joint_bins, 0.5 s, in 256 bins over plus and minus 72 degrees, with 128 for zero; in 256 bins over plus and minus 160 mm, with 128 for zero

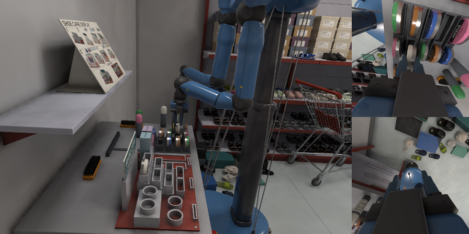R joints 52 -2 101 1 -99 0, 295 -484 926, 1 0 -100, -79 -62 -1, 59. L joints -32 -9 111 4 -98 122, 337 37 942, 1 -9 -100, 100 0 1, 21. Torso joints 836. Base. Camera 381 1239 1421, -2 -94 -35, -100 0 5

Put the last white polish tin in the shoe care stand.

128 128 128 128 128 128 161 156 121 159 129 114 101 32 128 128 128 128
